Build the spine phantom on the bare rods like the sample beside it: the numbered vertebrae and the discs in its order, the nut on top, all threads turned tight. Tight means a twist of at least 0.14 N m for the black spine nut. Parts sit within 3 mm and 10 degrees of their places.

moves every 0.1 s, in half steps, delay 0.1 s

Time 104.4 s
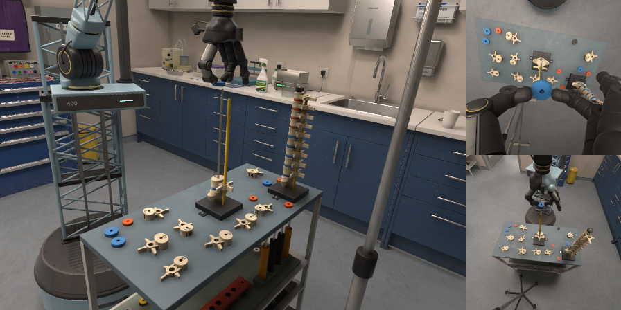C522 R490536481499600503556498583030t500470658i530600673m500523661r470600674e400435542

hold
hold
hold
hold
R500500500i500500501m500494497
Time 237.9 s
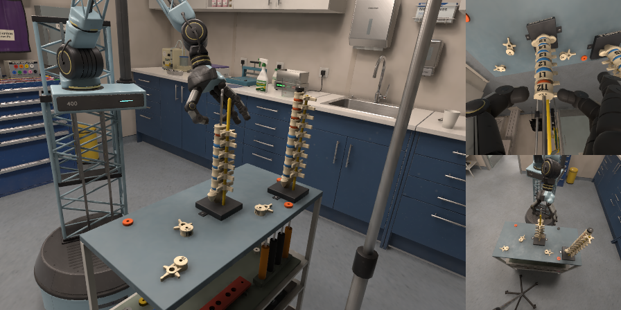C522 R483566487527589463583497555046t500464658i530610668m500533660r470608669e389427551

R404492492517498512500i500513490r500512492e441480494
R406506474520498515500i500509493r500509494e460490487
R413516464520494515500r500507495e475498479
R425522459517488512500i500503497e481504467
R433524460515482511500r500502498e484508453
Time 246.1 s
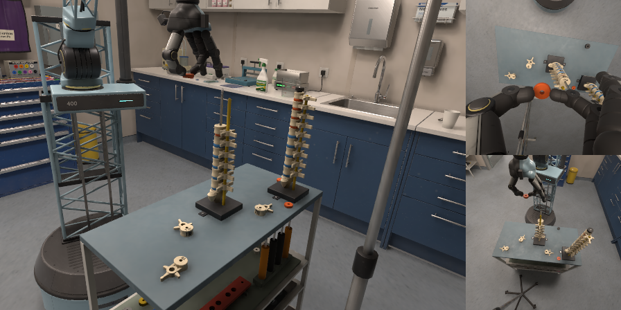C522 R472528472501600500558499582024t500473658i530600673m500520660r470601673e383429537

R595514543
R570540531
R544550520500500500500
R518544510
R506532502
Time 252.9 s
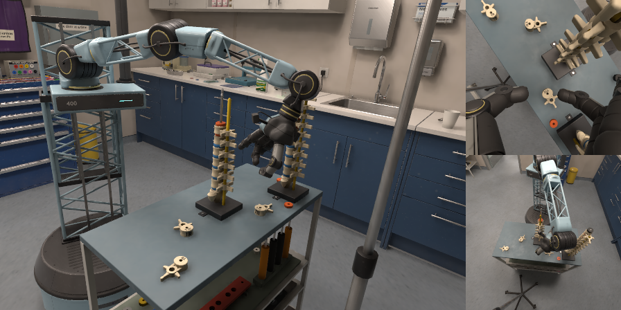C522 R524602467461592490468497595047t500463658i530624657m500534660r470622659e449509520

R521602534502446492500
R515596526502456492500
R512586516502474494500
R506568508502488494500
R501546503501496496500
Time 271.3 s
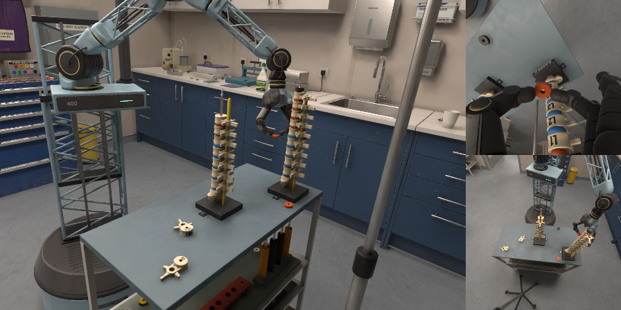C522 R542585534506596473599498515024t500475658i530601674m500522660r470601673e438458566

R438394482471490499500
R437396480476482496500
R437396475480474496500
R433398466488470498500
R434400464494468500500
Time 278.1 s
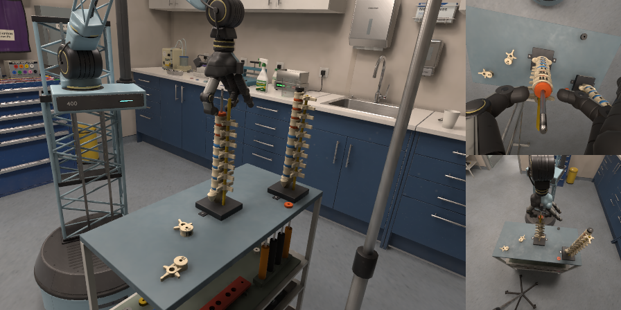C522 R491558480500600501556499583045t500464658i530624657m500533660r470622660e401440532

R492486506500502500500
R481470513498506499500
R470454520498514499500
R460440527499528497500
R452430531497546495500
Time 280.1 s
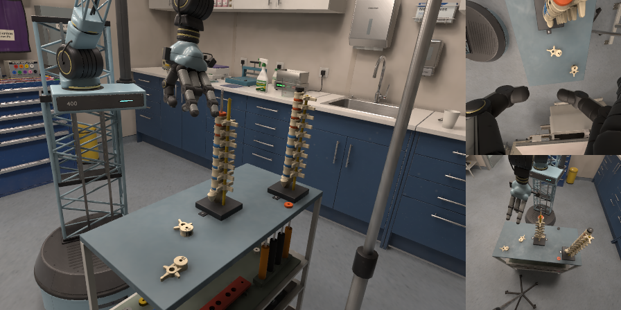C522 R462557460487598488553497415046t500464658i530624657m500533660r470622659e401436542

R509586459501568496500
R510588461500568494500
R512588464501568492500
R512586468499568491500
R510588470499568491500
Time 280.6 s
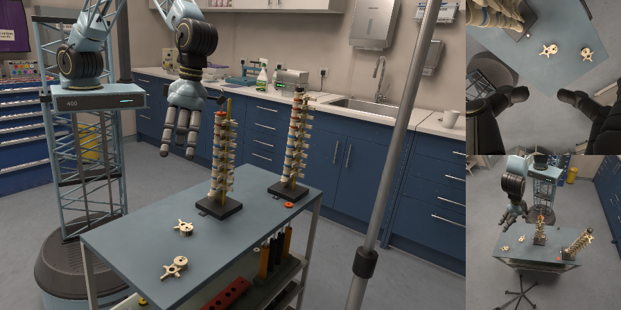C522 R465579450487599497494496400045t500464658i530624657m500533660r470622659e416450531

R512590470497568491500
R510592474497568491500
R512592476495568490500
R511592478494568492500
R512594481494564494500
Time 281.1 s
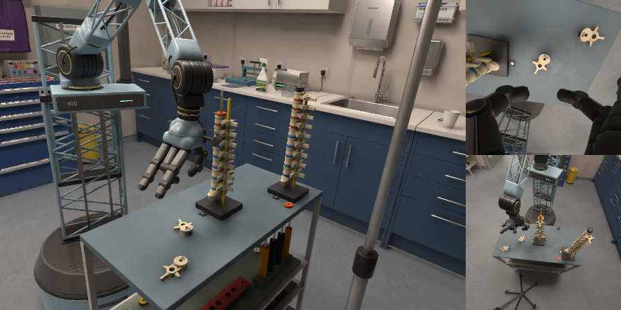C522 R469602444494600500437496423045t500464658i530624657m500533660r470622659e426466523

R512600483494558494500
R510598489493546496500
R505586491495532496500e537558491
R504566495497518497500e525544493
R501544498498508499500e513528494
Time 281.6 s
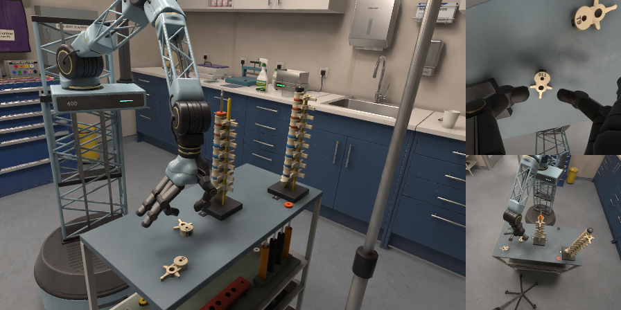C522 R471625440496600499413496451046t500464658i530624657m500533660r470622659e436481520

R500524500498504499500e506514496
R500508500
hold
hold
R500512500500498500500
R500528500
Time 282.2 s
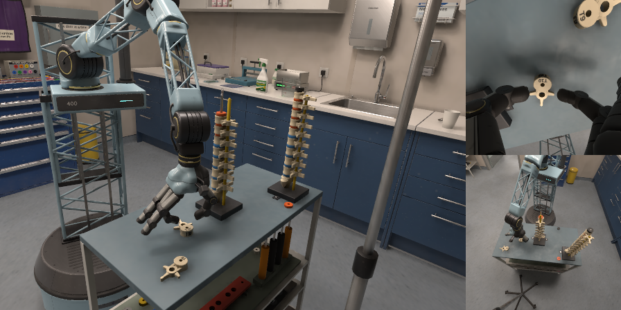C522 R471628440497600498412496452046t500464658i530624657m500533660r470622659e437483519

R500542500
R500544500
R500536500
R500524500
hold
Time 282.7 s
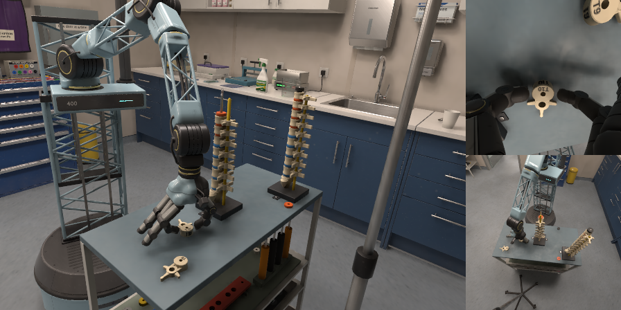C522 R471638440496600498413496452046t500464658i530624657m500533660r470622659e438490516

hold
hold
Rt500502500m500496500r500502498
Rt500505500m500493500
Rt500508500m500494500
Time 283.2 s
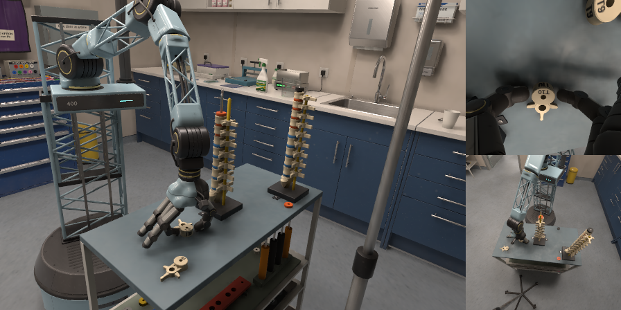C522 R471639440497600498413496452041t500466658i530624657m500530660r470622660e438490516

Rt500506500m500495500r500503497
Rt500500499m500499500
Rt500500499i500499501m500496498r500502498
Rt500502498i500496504m500493497r500499501
Ri500493506m500493497r500494504
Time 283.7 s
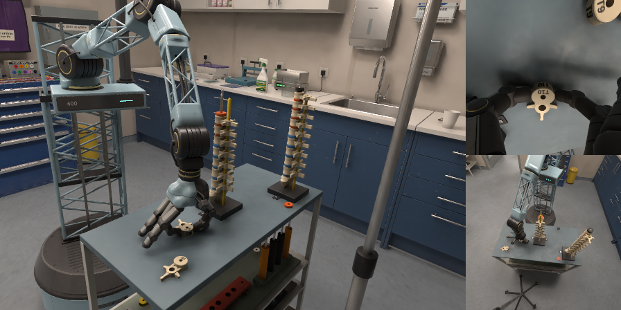C522 R471639440497600498413496452035t500469658i530623658m500527660r470620661e438490516

Rt500505499i500492506m500493498r500492506
R500494500i500492506r500492506
R500486500i500492506r500492505
R498474499t500504498i500492505r500492505
R498464499i500492505r500493504
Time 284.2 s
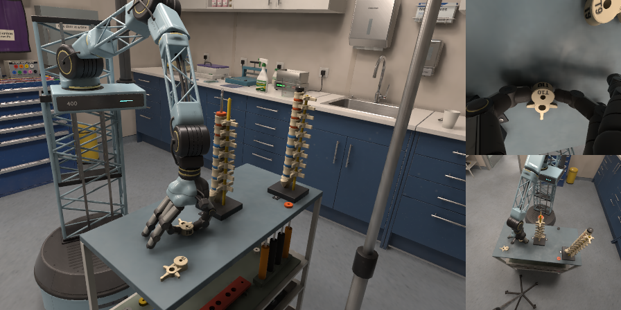C522 R471636440497600498413496452034t500470658i530611667m500527660r470607670e438488517

R500458500i500492505r500492504
R501462503i500492504m500493497r500493504
R500474500i500492504r500494503
R500486500i500493504r500495502
R498496499
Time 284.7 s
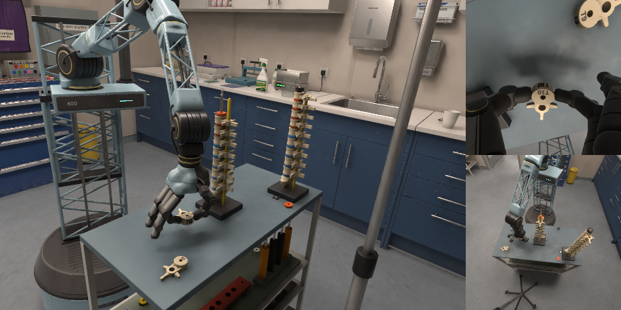C522 R471628440497600498412496452034t500470658i530599673m500527660r470598675e436483519

Ri500495503r500497501
hold
hold
R500486500500498500500
R499468502500494500500
R501438504498484499500
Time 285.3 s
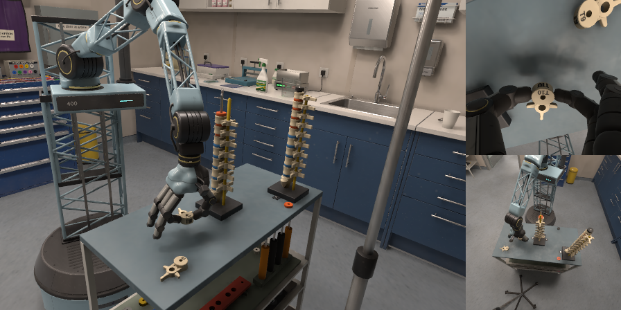C522 R471627440497600498413496451034t500470658i530595676m500527660r470595676e435481520

R502416507497470497500
R506402508495454496500
R505402512495442496500
R506406513496436494500
R508410515496432492500
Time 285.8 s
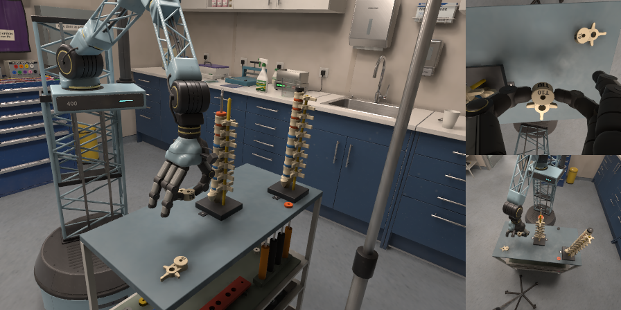C522 R472605443501600493436496423034t500470658i530595676m500527660r470595676e424462525

R508412515496432492500
R508414515499432491500
R509414518501432492500
R507414517501432492500
R510414520501432492500
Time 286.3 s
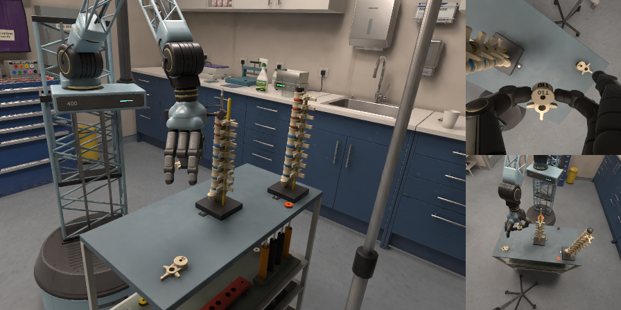C522 R474583447512599495492496400034t500470658i530595676m500527660r470595676e407447525

R512414521502432492500
R512414521504432495500
R512416521503432497500
R515418524503432499500
R517418526502432501500
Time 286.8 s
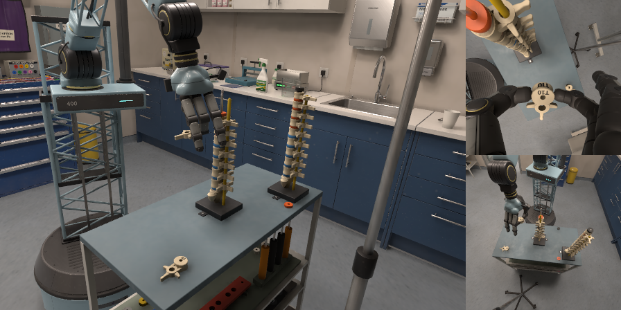C522 R478561453517598505551496414034t500470658i530595676m500527660r470595676e395441524

R516420528499430502500
R517422531497430503500
R519424533494432504500
R521426534494432504500
R521430538492430504500
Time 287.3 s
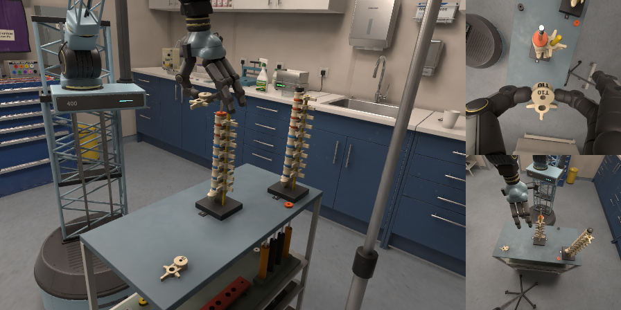C522 R482541460509599510591496459034t500470658i530595676m500527660r470595676e393439526

R521434540491430503500
R523440547491430501500
R522450549491430501500
R521470551490428499500
R521488551490428497500
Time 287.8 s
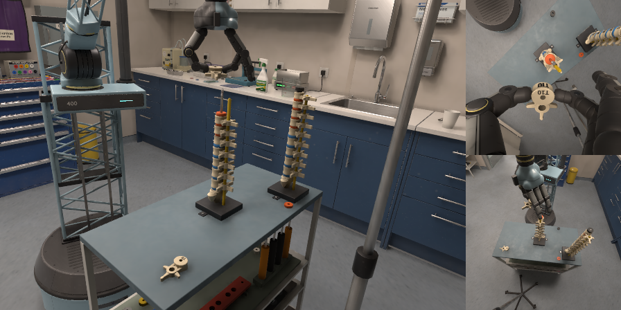C522 R487526472502600505598497522034t500470658i530595676m500527660r470595676e392435531

R517510545493430496500
R512528533493434496500
R507548517495446496500
R504554508497462497500
R501548503499480497500e503504497
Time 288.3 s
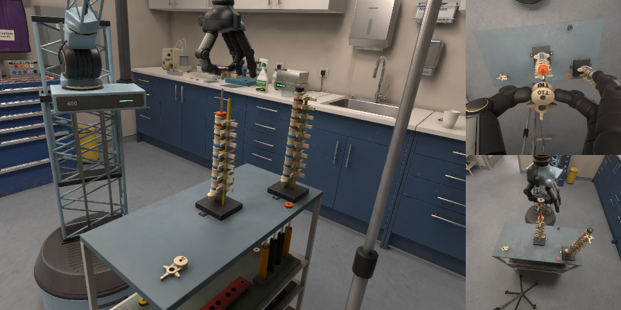C522 R491532480503600500570498571034t500470658i530595676m500527660r470595676e390435531

R499532502499492497500
R499514502
hold
R499500497500500500500
hold
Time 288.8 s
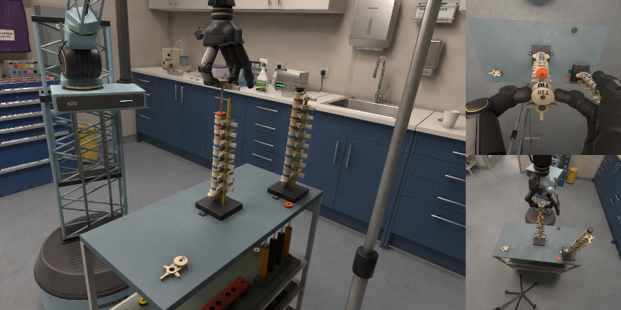C522 R491538480504600500566497575034t500470658i530595676m500527660r470595676e391435531

hold
R500502500
R502506501
R502510501
R500510500
R498510499
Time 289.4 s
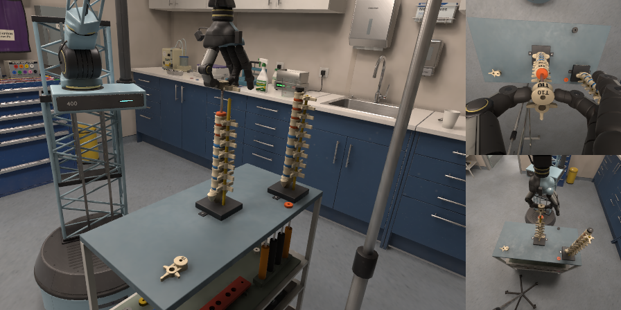C522 R492540480504600500566497575034t500470658i530595676m500527660r470595676e391436531

R497510501
R500510500
R500510500
hold
hold
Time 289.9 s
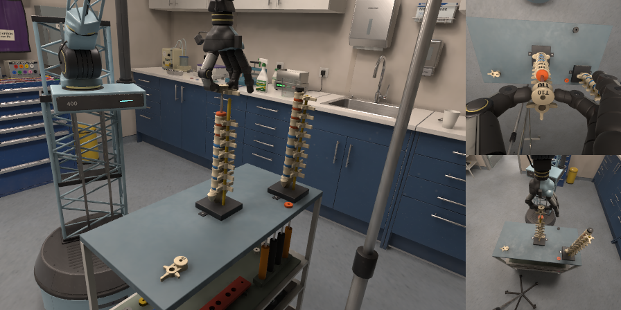C522 R491542480504600500566498575034t500470658i530595676m500527660r470595676e392436530

hold
R500510500
R500522500
R500540500
R500550500
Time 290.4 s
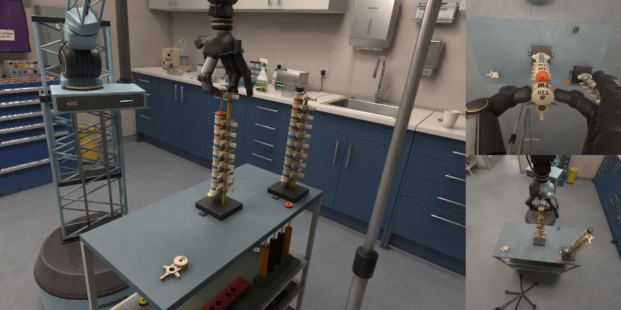C522 R491546480504600500566498575034t500470658i530595676m500527660r470595676e393437529

R500550500
R498542499
R498528499
R497518501
hold
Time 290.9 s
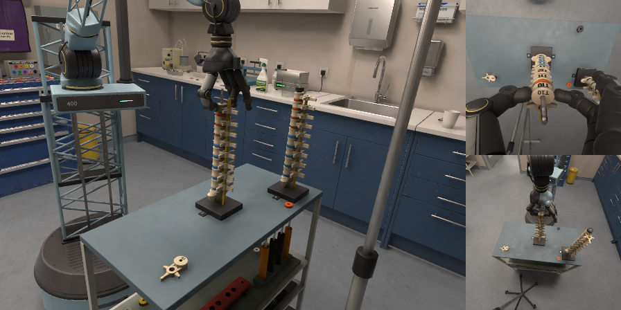C522 R491556480504600500566497575034t500470658i530595676m500527660r470595676e395439527

R500502500
hold
hold
Rt500503499m500494498
Rt500501500m500498500
R500500500t500499500m500501500
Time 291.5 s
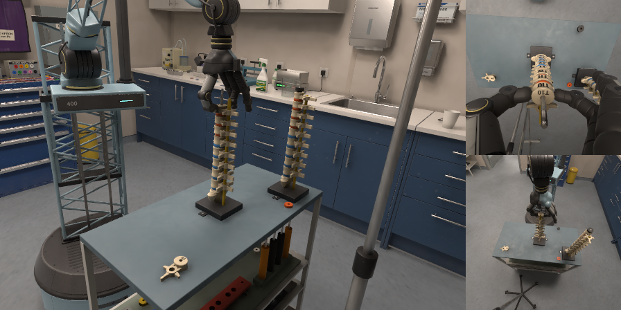C522 R491557480504600500566497575034t500469658i530595676m500527660r470595676e395439527

hold
Rt500499500
Rt500499500m500501500
Rt500496500m500503500
Rt500496500m500504500
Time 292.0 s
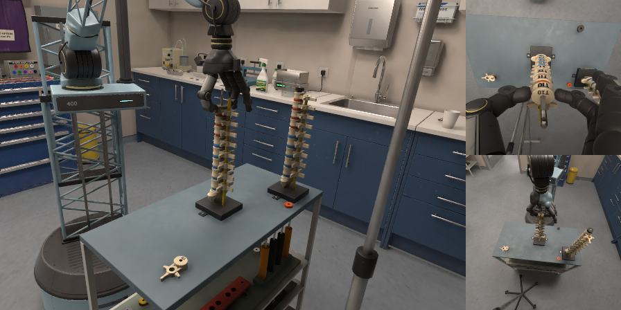C522 R492557480504600500566497575038t500468658i530595676m500529660r470595676e395439527

Ri500504498r500504498
Rt500499500i500516491r500515492
Ri500517491r500520488
R498502499t500501500i500516490r500519488
Ri500515490r500515489
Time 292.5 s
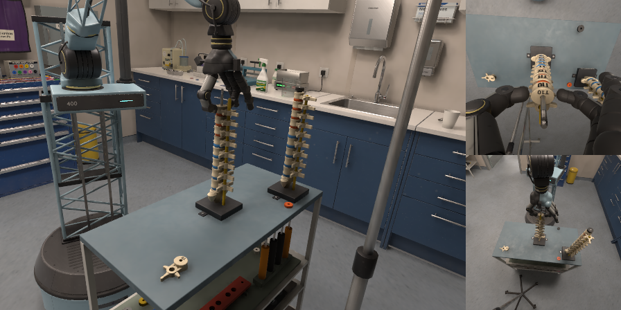C522 R492557480504600500566497575044t500465658i530610668m500532660r470611667e395439527

Ri500512490
R499498502i500509493r500506495
R494490506r500504497
R488478511500502500500i500502498
R482460517500510500500
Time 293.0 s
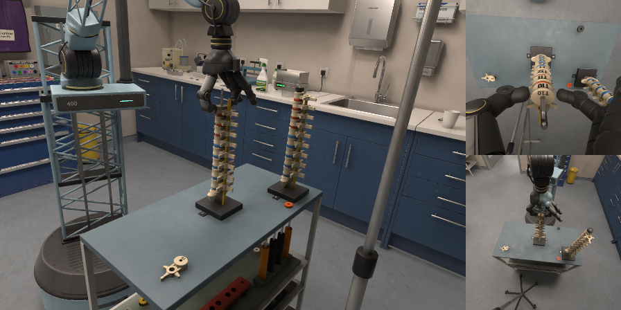C522 R491556481504600500566498575043t500466658i530625657m500532660r470624657e394438528

R480444523500520500500i500501499
R491428520499538497500i500505496
R505420512496556499500i500505496
R525428495496566499500i500502498
R543444483496570499500
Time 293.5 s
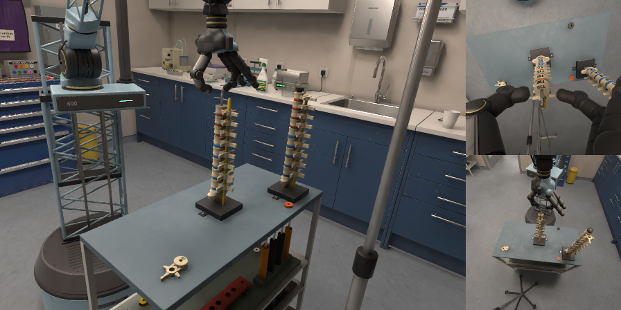C522 R489539485505600496586497551043t500466658i530625656m500532660r470625657e390432538

R556464470496572501500
R564478464496572501500i500502498
R570496464496572501500
R573510463496572501500
R572526465495572503500
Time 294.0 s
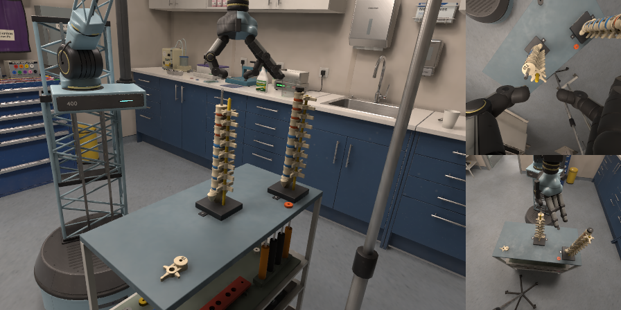C522 R504532477501600491599498489043t500466658i530622659m500532660r470625657e407441537

R571536468495570503500
R569546476495570503500
R566554479495570503500
R564562485495570503500
R560566490497568503500
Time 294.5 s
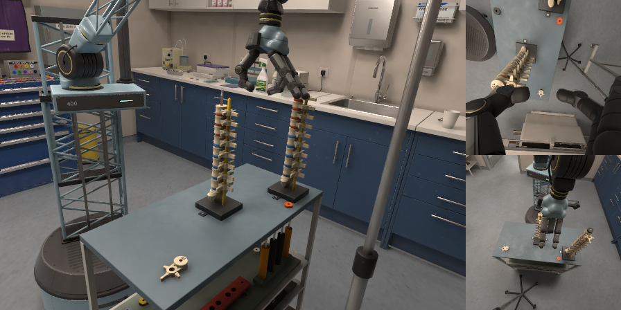C522 R522543470491599489573499432043t500466658i530623659m500532660r470625657e431463533

R556568495497568503500
R551570498497568501500
R547572503497566501500
R542574505500566500500
R539578508500566500500
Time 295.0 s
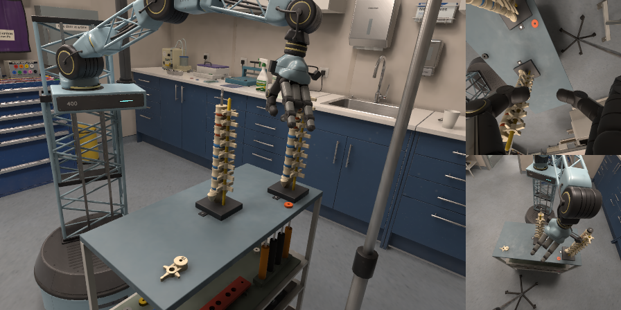C522 R536560469484599495521498402043t500466658i530623659m500532660r470625657e447493529

R537580510501568498500
R532568512501558498500
R522552511501546498500
R516544509500536500500
R516542509500536500500
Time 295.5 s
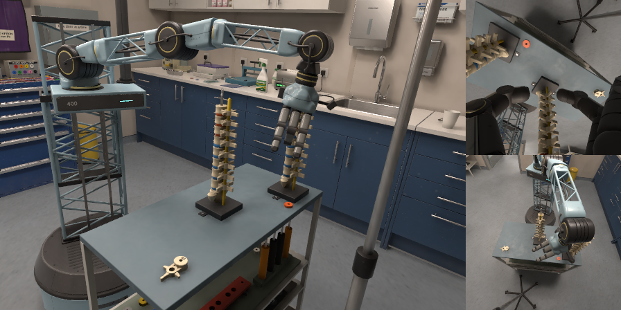C522 R544577472484599503470498405043t500466658i530623659m500532660r470625657e454518525

R518560514501548498500
R521572519501560498500e505554497
R522578524501564498500
R524582523500564500500e502522507
R523578526498566499500e503478509
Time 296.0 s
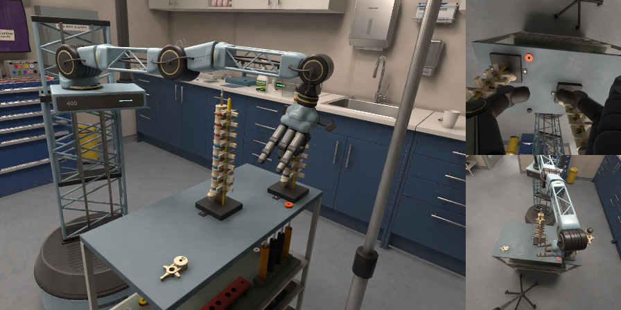C522 R549594477488599509430498429043t500466658i530623659m500532660r470625657e455532525

R519578527499568497500e503462511
R517588531499564497500e504472514
R516590528498560499500
R512586529499546497500
R508578521499532497500
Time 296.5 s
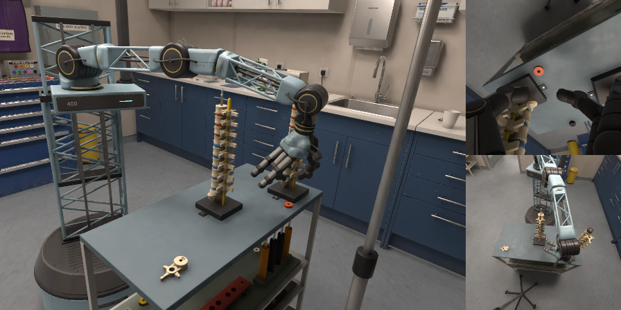C522 R554617484495599513403498478043t500466658i530622659m500532660r470625657e457528528

R504558514501518498500
R502540507500508500500
R501520503
hold
hold
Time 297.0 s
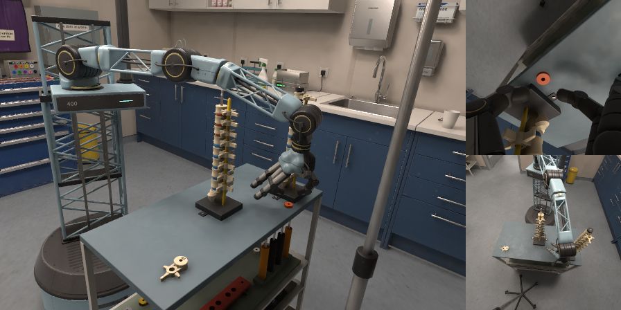C522 R555628487497599513401498489043t500466658i530623659m500532660r470625657e457532529

R498498499
hold
Rt500502500i500502498m500499500
R500508500
R500522500t500504499i500500499m500495498r500497502
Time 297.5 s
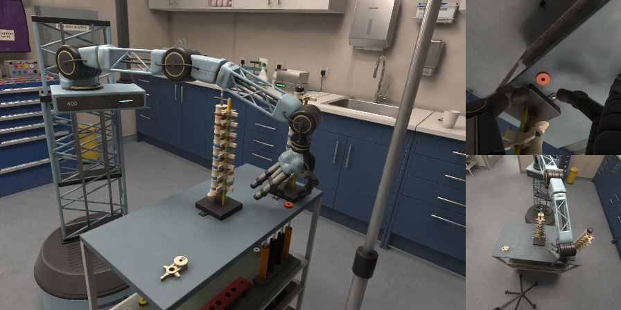C522 R555628487497599513401499489042t500466658i530622659m500532660r470625657e457531529

R500538500t500502500i500503497m500498500r500500499
R500546500t500502500i500503497m500498500r500499500
R500540500t500500501i500503497m500500501r500502498
R498528499i500503497r500501500
R501512498i500503497
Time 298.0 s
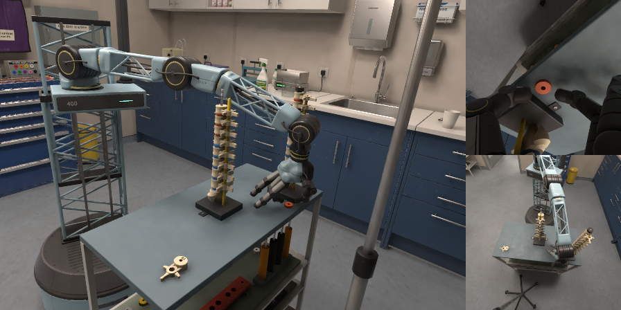C522 R555638487497599513401498489037t500469658i530619662m500529660r470624657e457540528

Ri500503497r500501500
R500502500i500506494
hold
Rt500501500i500507493m500499500
Rt500504500i500506494m500496500
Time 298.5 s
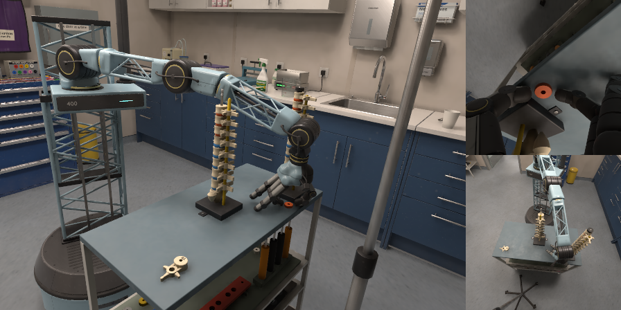C522 R555639487497599513401499489037t500469658i530619662m500529660r470624658e457541528

Rt500508500m500492500r500501499
Rt500511500m500490500
Rt500500499m500499499r500501499
Rt500500499i500503498m500497498r500499501
Rt500500498i500499501m500496497r500495505
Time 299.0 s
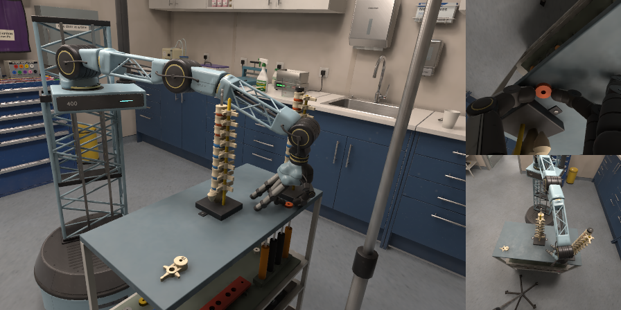C522 R555639487497599513401499489025t500474658i530619662m500523659r470623659e457541528

Rt500502499i500495503m500496499r500492506
R498498499i500493505m500496499r500492506
Rt500503499i500493505r500492506
R500498500i500492505m500496499r500492505
R502498501i500492505r500492505
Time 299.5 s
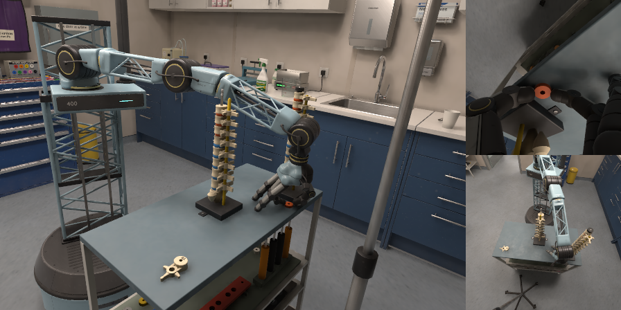C522 R555638487497599513401498489024t500474658i530614665m500522660r470611668e457540528

R502496501i500492505r500494504
R500492500i500492505m500495498r500493504
R500484500
R500472500t500504499i500492505r500497501
R500460500i500493504r500498501
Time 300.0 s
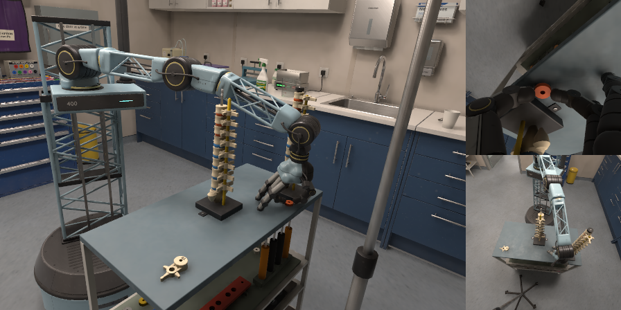C522 R555635487497599513401498489024t500474658i530605671m500522660r470601673e457537529

R500458500
R498466499
R500480500
hold
R500498500
